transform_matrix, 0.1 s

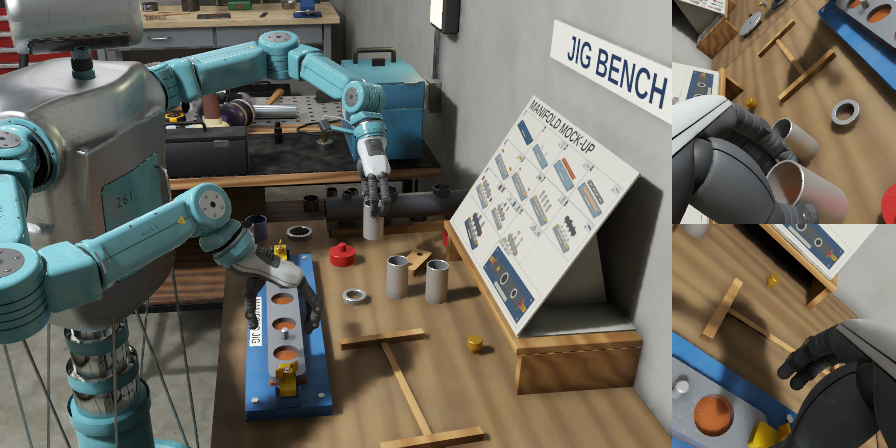R 483 -194 113, 0 0 -100, 98 22 0, 69, tips 15 5 124, 21 89 125, 4 89 125. L 537 221 136, 1 0 -100, -52 86 0, 34, tips 16 -23 124, 22 -71 125, 4 -72 125. Base. Camera 809 -1063 713, -24 87 -43, 97 26 -1
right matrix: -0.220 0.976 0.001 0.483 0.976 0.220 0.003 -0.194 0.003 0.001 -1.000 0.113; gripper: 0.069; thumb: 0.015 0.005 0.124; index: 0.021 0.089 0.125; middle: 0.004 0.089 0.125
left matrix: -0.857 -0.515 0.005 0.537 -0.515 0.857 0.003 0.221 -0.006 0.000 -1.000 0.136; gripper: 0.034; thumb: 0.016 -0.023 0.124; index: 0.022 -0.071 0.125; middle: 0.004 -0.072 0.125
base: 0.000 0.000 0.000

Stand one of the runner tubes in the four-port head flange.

right matrix: -0.220 0.976 0.001 0.483 0.975 0.220 0.003 -0.195 0.003 0.002 -1.000 0.113; thumb: 0.014 0.005 0.124; middle: 0.005 0.090 0.125
left matrix: -0.857 -0.515 0.003 0.512 -0.515 0.857 -0.001 0.172 -0.002 -0.002 -1.000 0.137; gripper: 0.019; thumb: 0.017 -0.041 0.119; index: 0.021 -0.060 0.123; middle: 0.004 -0.066 0.123
